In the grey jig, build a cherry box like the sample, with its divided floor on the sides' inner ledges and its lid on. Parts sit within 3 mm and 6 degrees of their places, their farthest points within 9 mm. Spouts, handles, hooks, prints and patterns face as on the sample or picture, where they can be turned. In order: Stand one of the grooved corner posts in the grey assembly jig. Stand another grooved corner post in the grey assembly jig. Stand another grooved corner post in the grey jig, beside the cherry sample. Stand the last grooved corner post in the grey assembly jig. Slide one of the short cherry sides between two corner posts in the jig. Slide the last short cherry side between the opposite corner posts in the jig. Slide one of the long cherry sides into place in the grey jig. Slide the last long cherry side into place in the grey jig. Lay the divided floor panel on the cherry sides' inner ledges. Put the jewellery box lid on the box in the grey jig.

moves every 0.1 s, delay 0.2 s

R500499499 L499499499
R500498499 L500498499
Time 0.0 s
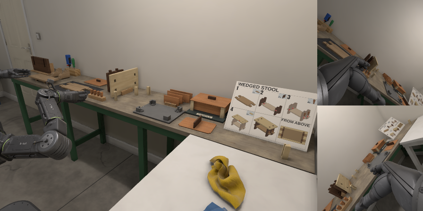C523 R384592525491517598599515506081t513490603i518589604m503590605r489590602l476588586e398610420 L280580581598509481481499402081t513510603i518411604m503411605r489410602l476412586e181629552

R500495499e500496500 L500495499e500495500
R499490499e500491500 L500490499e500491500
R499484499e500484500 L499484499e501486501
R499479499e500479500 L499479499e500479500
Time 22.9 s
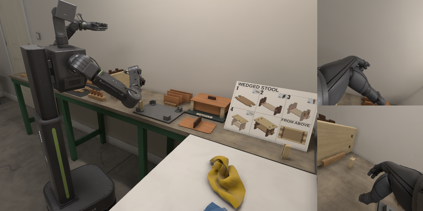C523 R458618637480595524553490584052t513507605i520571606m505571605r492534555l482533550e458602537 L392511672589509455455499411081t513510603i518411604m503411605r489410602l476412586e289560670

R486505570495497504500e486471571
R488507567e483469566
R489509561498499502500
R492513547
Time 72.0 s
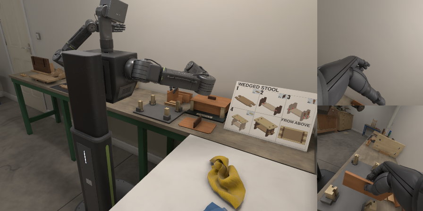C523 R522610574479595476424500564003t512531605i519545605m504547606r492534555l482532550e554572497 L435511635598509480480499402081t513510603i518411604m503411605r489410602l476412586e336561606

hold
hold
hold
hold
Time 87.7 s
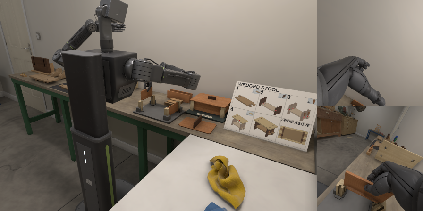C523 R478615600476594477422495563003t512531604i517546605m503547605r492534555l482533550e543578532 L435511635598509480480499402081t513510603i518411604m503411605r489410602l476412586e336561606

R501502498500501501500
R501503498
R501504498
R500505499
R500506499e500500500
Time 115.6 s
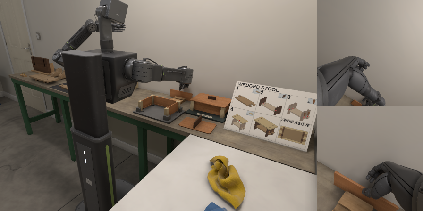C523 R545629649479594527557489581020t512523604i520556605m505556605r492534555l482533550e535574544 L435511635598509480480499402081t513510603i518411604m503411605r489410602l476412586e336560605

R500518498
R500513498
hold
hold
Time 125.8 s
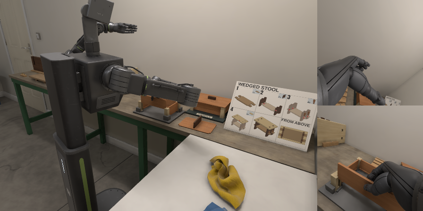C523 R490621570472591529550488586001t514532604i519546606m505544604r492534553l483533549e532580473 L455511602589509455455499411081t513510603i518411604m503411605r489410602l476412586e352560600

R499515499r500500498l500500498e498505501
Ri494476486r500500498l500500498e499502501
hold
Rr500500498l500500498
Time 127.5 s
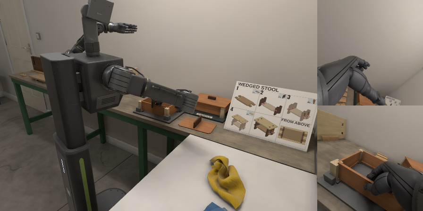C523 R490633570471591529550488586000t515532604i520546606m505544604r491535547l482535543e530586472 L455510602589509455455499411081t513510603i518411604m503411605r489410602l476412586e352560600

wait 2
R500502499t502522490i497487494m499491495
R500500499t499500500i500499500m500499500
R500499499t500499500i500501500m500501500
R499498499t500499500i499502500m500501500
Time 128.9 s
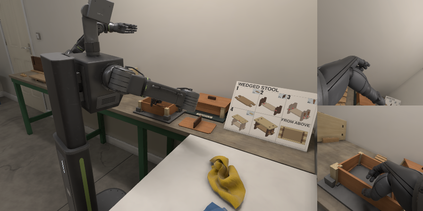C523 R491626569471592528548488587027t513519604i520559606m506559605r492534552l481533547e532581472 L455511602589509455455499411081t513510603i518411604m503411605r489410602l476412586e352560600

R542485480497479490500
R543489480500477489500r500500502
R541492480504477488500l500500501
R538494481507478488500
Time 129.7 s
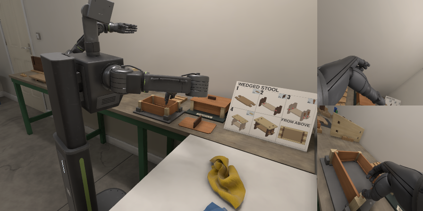C523 R513620558482596521503479598028t513519604i520559606m506559605r492534555l482532550e538560457 L455511602589509455455499411081t513510603i518411604m503411605r489410602l476412586e352560600

R536499484510481489500
R537500483508479489500
R536501481504477488500
R536501481501476487500
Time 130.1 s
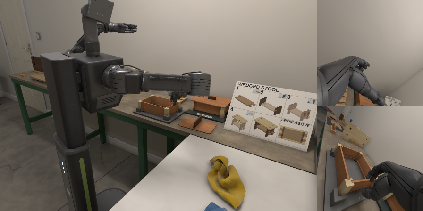C523 R525620554488595528480470593028t513519604i520559606m506559605r492534555l482532550e537562449 L455511602589509455455499411081t513510603i518411604m503411605r489410602l476412586e352560600

R534502482498476486500
R532503484496477485500
R531504484494478484500
R531505485494479483500e502494513
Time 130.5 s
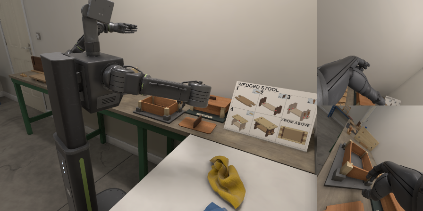C523 R536621548495597525454475585028t513519604i520559606m506559605r492534555l482532550e536569447 L455511602589509455455499411081t513510603i518411604m503411605r489410602l476412586e352560600

R532506484495479482500
R533509483497479483500
R535513482499478484500
R537519481502478485500
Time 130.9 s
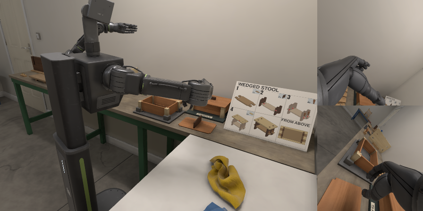C523 R546623543507598520433490573028t513519604i520559606m506559605r492534555l482532550e537567450 L455511602589509455455499411081t513510603i518411604m503411605r489410602l476412586e352560600

R532525483503480488500
R524530486504483491500
R513525491
R506517495502494497500
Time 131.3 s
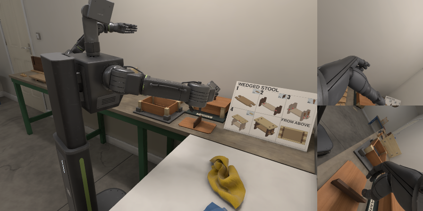C523 R557631538516595526417499555028t513519604i520559606m506559605r492534555l482532550e536571453 L456511602589509455455499411081t513510603i518411604m503411605r489410602l476412586e352560600

hold
hold
hold
hold
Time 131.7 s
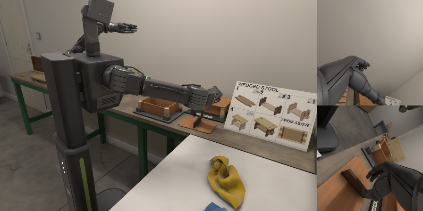C523 R558634537517595527415500552028t513519604i520559606m506559605r492534555l482532550e536574454 L455511602589509455455499411081t513510603i518411604m503411605r489410602l476412586e352560600

R499507500i500498499m500499500
R499515500t500501500i500498500m499500500
R499521500500499499500t501510498i499494499m500496499r500500499
R499523500t500501500i500499500m500498500r500499500
R499519499t500506499i499497499m500497499e498507507
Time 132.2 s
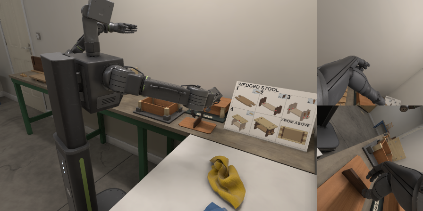C523 R558637537517595527415500552024t513521604i520557605m505558605r492534555l482532550e535575455 L455511602589509455455499411081t513510603i518411604m503411605r489410602l476412586e352560600

R499514499t501516496i499492498m500492498r500500499l500501499
R499507499t500501500i500499500m500499500r500500501l501500500
Rt501509498i500496499m500495499r500501499l500500499
Rt499489503i501506502m500504502r500500501l500500501
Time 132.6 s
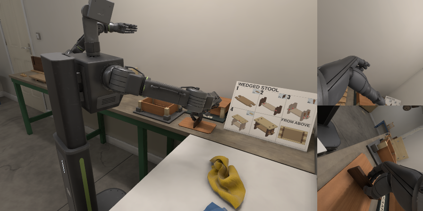C523 R558643537517595527414501552007t513532602i519551604m505552603r492534554l482533549e535577456 L455511602589509455455499411081t513510603i518411604m503411605r489410602l476412586e352560600

Rt499492502i501504501l500500501
hold
hold
Rt501508500i498492500m498491500
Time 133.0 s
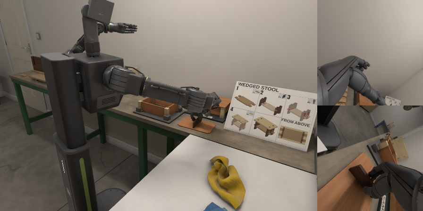C523 R558643537517595527414501552020t512523604i520556605m505555605r492534555l482533550e535577456 L455511602589509455455499411081t513510603i518411604m503411605r489410602l476412586e352560600

Rt501508500m498491500
Ri498492500
Ri499495500m500496499
Rt500502500m500496499
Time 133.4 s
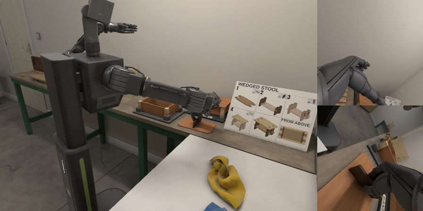C523 R558643537517595527414501552007t513529605i518549605m503548606r492534555l482533550e535577456 L455511602589509455455499411081t513510603i518411604m503411605r489410602l476412586e352560600

Rt500504499i499496499m500495498
Rt500506499i499494498m500495498
Rt500507499i499494498
Rt500509498i499493498
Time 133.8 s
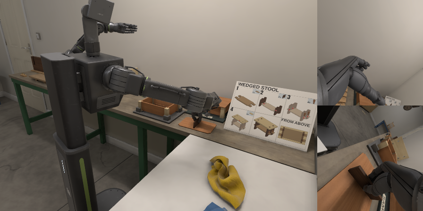C523 R558643537517595527414501552005t513529605i517546606m503546605r492534555l482533550e535577456 L455511602589509455455499411081t513510603i518411604m503411605r489410602l476412586e352560600

Rt500511497m500498498
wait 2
R499493499501501501500
R499486499
R496473501501501502500
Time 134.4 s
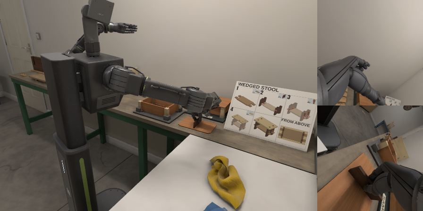C523 R558643537517595527414500552004t512530605i517546606m503546605r492534555l482533550e535577456 L455511602589509455455499411081t513510603i518411604m503411605r489410602l476412586e352560600

R491463505501501502500
R482454512502501504500
R473449520502501505500e504480500
R463451527503501506500e504480505
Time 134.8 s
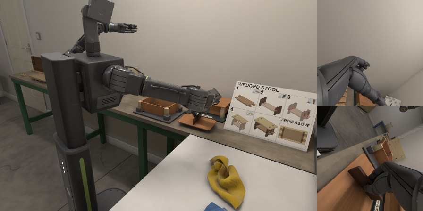C523 R556633539515595528415498553004t512530605i517546606m503547605r492534555l482533550e536574454 L456511602589509455455499411081t513510603i518411604m503411605r489410602l476412586e352560600

R456454533503501507500
R451461537503501507500
R448465539502501507500
R445471541502501506500
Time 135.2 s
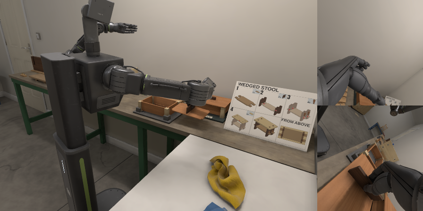C523 R544619549510595531416491554004t512530605i517546606m503547605r492534555l482533550e537568456 L455511602589509455455499411081t513510603i518411604m503411605r489410602l476412586e352560600

R444474541502501506500e498492529
R442479542502501506500e497491534
R442481543503501506500
R441486543503501506500
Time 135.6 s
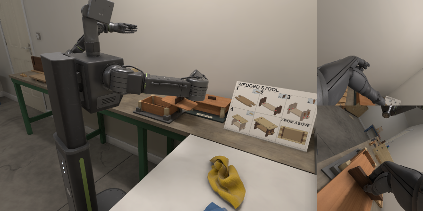C523 R527611562504595532418485555004t512530605i517546606m503547605r492534555l482533550e537566464 L455511602589509455455499411081t513510603i518411604m503411605r489410602l476412586e352560600

R442488543503501506500
R445493540502501506500e488500542
R450498537502501505500e487501538
R461505528502501504500e488505532
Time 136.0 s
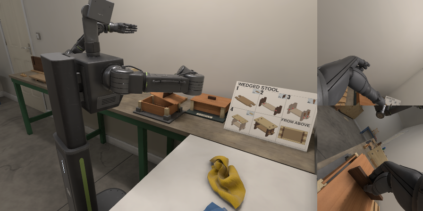C523 R510607576499594534419479555004t512530605i517546606m503547605r492534555l482533550e534565476 L455511602589509455455499411081t513510603i518411604m503411605r489410602l476412586e352560600

R473510519e490508523
R484510510e494506512
hold
hold
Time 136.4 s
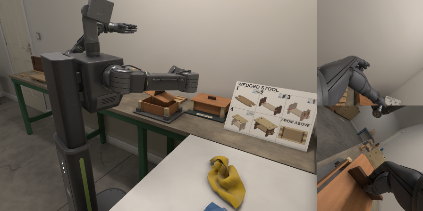C523 R500610584496593535420475555004t512530605i517546606m503547605r492534555l482533550e531566484 L455511602589509455455499411081t513510603i518411604m503411605r489410602l476412586e352560600

hold
hold
R500504498500499502500
R500510497500498504500
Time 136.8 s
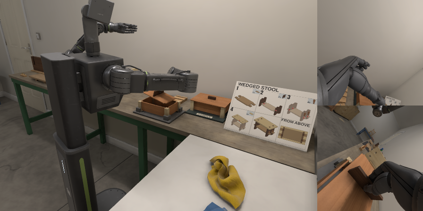C523 R499611584496593536421475555004t512530605i517546606m503547605r492534555l482533550e531566485 L455511602589509455455499411081t513510603i518411604m503411605r489410602l476412586e352560600

R500514497
R500514498
R501509501
R502505502
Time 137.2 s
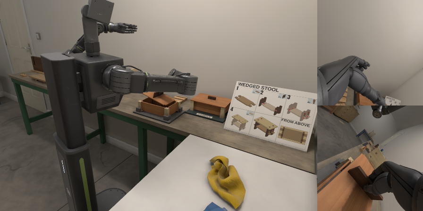C523 R499614584492593536420473554004t512530605i517546606m503547605r492534555l482533550e530570485 L455511602589509455455499411081t513510603i518411604m503411605r489410602l476412586e352560600

R501504501502501498500
R499504499504502496500
R498505497505502496500
R499506496
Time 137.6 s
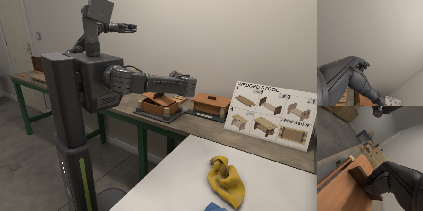C523 R499616585493593537420473554004t512530605i517546606m503547605r492534555l482533550e530571485 L455511602589509455455499411081t513510603i518411604m503411605r489410602l476412586e352560600

R500507496
R500508496
hold
hold
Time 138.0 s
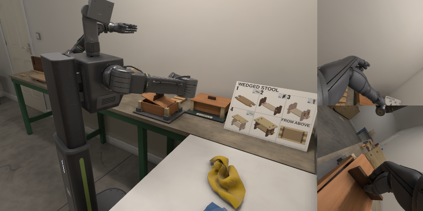C523 R499618584496592540421473554004t512530605i517546606m503547605r492534555l482533550e530572484 L455511602589509455455499411081t513510603i518411604m503411605r489410602l476412586e352560600

hold
hold
R501505498
R502512497500499500500
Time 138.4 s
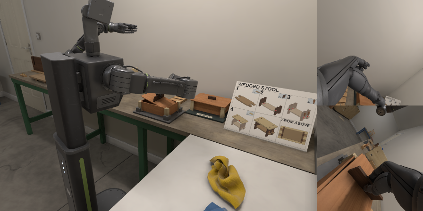C523 R499619584496592540421473554004t512530605i517546606m503547605r492534555l482533550e530573483 L455511602589509455455499411081t513510603i518411604m503411605r489410602l476412586e352560600

R503517497
R504519496
R503520496e497511500
R503519496
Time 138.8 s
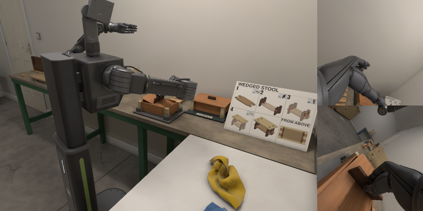C523 R500624584496592540420473554004t512530605i517546606m503547605r492534555l482533550e529576483 L455511602589509455455499411081t513510603i518411604m503411605r489410602l476412586e352560600

R504514496
R504509496
R502507498498500496500
R498508500495500493500
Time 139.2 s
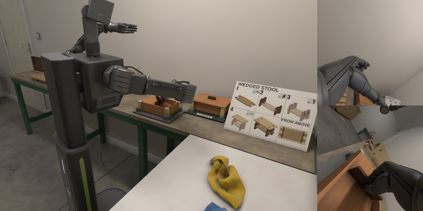C523 R501629583496592540420473554004t512530605i517546606m503547605r492534555l482533550e529579483 L455511602589509455455499411081t513510603i518411604m503411605r489410602l476412586e352560600

R495510501493500490500
R495511502493500489500
R495511502493500489500
R496510501494500490500
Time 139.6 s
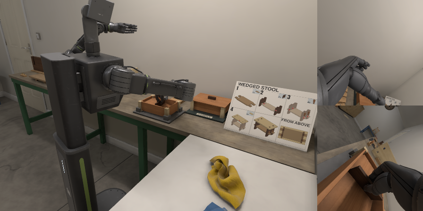C523 R500632583503594534418483555004t512530605i517546606m503547605r492534555l482533550e528576486 L455511602589509455455499411081t513510603i518411604m503411605r489410602l476412586e352560600

R496509501495500492500
R496508500496501494500
R497505500t500501499i501499499m501500501
Ri503500499m501499501
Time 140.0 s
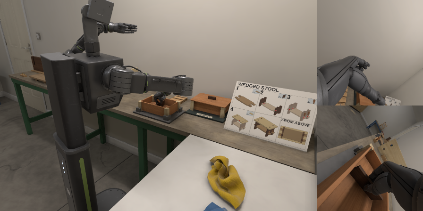C523 R499636584512595528417494556004t512530605i517546606m503547605r492534555l482533550e527573491 L455511602589509455455499411081t513510603i518411604m503411605r489410602l476412586e352560600

R499502499499500499500t500503498i504501500
Rt501505497i503499498
Rt501506497i500497498m500498499
Rt502507498i497495498m500497499
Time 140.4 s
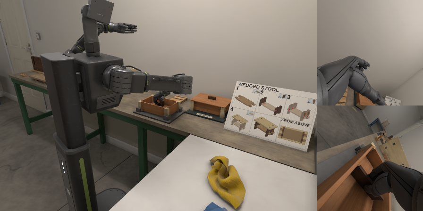C523 R499636584514595527417496556005t512530604i520547606m504547606r492534555l482533550e526572492 L455511602589509455455499411081t513510603i518411604m503411605r489410602l476412586e352560600

Rt501506499i497495499m500498499
Rt500502500i500499500m500499500
Rt500499500i502501500m500501500
R500499499t500498500i502502500m500502500
R500498499t500498500i501503500m500503500
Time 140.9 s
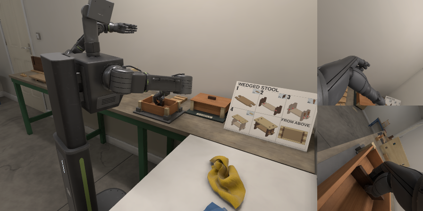C523 R499636584514595527417496556005t512529604i519547605m504547606r492534555l482533550e526572492 L455511602589509455455499411081t513510603i518411604m503411605r489410602l476412586e352560600

R500497499t500497500i501503500m500503500
R500494499t500494500i500507500m500507500
R500489498t501488500i500512500m500513499e502490499
R500481498t501490500i499511500m501512499
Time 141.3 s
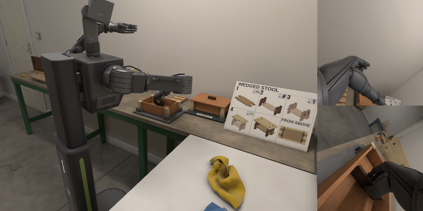C523 R499636584514595527417496556013t511526604i521551605m504551606r492534555l482533550e526571492 L455511602589509455455499411081t513510603i518411604m503411605r489410602l476412586e352560600

R501471499499504501500m501508499
R501463500498509502500
R503460501497515504500m501500500
R505461501497519506500
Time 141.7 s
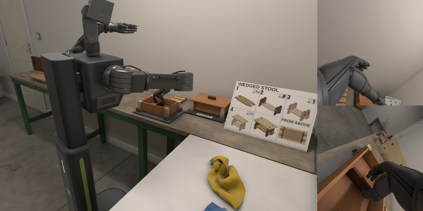C523 R499629584514596526419496559034t512516604i520562605m505563605r492534555l482533550e528566492 L455511602589509455455499411081t513510603i518411604m503411605r489410602l476412586e352560600

R507464501498522509500e504469496
R509468501499523511500
R510470502501523512500
R511474502503523513500
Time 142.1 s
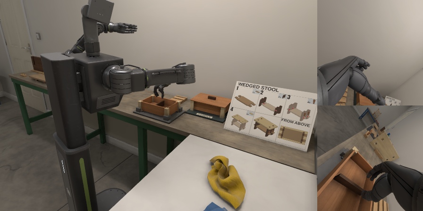C523 R501618585511597520434492575034t512516604i520562605m505563605r492534555l482533550e529556490 L455511602589509455455499411081t513510603i518411604m503411605r489410602l476412586e352560600

R512475502505522513500
R513477501506522513500
R514478501507522512500e502477490
R514479502507522512500e500474492
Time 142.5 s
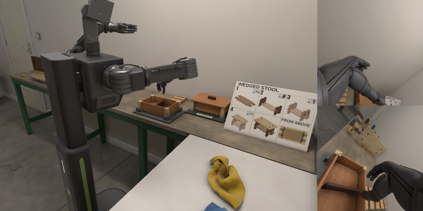C523 R504610586503597522455481588034t512516604i520562605m505562605r492534555l482533550e531550487 L455511602589509455455499411081t513510603i518411604m503411605r489410602l476412586e352560600

R514479502507522512500
R514479502506522511500
R515479503504523511500
R516479504502524510500
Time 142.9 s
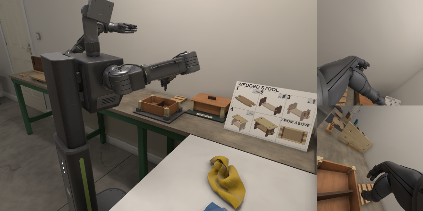C523 R509604587498596529479471593034t512516604i520562605m505562605r492534555l482533550e531543484 L455511602589509455455499411081t513510603i518411604m503411605r489410602l476412586e352560600

R518479505499525510500
R519480505497525509500
R519481505494524509500
R518482506492523510500e493487511
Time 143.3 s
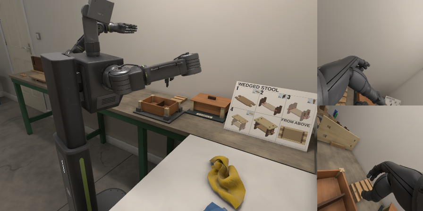C523 R514598589495595530507470595034t512516604i520562605m505562605r492534555l482533550e532545482 L455511602589509455455499411081t513510603i518411604m503411605r489410602l476412586e352560600

R518483506491522510500
R519484506491522511500
R520484505491521511500
R520485505492522512500
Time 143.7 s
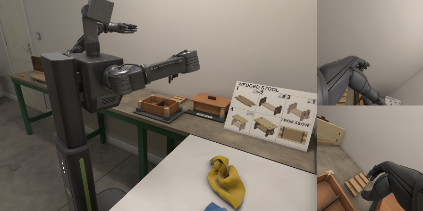C523 R520593591491597523532481593034t512516604i520562605m505562605r492534555l482533550e530541485 L455511602589509455455499411081t513510603i518411604m503411605r489410602l476412586e352560600

R522485505494522512500
R523486506495522512500
R525486506498523512500
R527488507500523511500
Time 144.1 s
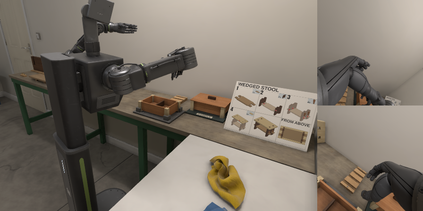C523 R526588593483597519555493583034t512516604i520562605m505562605r492534555l482533550e528540489 L455511602589509455455499411081t513510603i518411604m503411605r489410602l476412586e352560600

R528493506502522509500e494499510
R526499506503520506500
R518501504503514504500
hold
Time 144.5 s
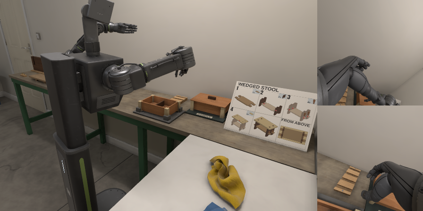C523 R535586596478594525574500567034t512516604i520562605m505562605r492534555l482533550e526539492 L455511602589509455455499411081t513510603i518411604m503411605r489410602l476412586e352560600

R504500499
R502500498
hold
hold
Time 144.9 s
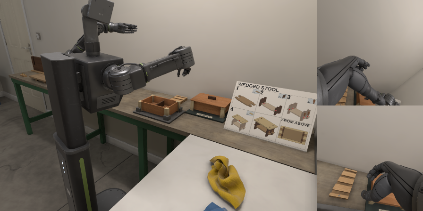C523 R537586596478594527577500563034t512516604i520562605m505562605r492534555l482533550e526540493 L455511602589509455455499411081t513510603i518411604m503411605r489410602l476412586e352560600

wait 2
B500501500
B500504501
B500509502
B500514502
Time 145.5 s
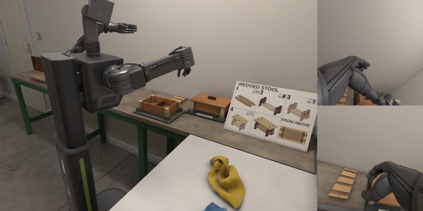C523 R537586596478594527577500563034t512516604i520562605m505562605r492534555l482533550e525540493 L455511602589509455455499411081t513510603i518411604m503411605r489410602l476412586e352560601

B500519503
B500523504
B500528505
B500532505
